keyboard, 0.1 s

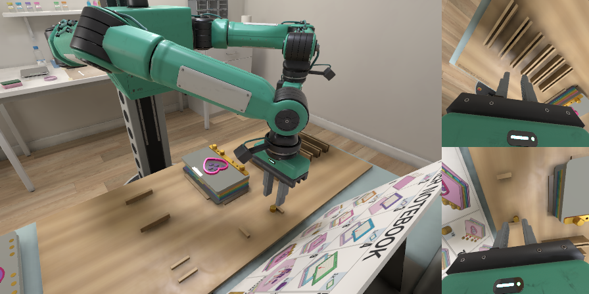R 119 385 387, 0 100 -1, -60 1 80, 27. L 209 329 666, 0 100 -1, -38 -1 -93, 24. Base. Camera 449, 0 55 84, 100 0 0

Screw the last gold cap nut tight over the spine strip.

R> f2
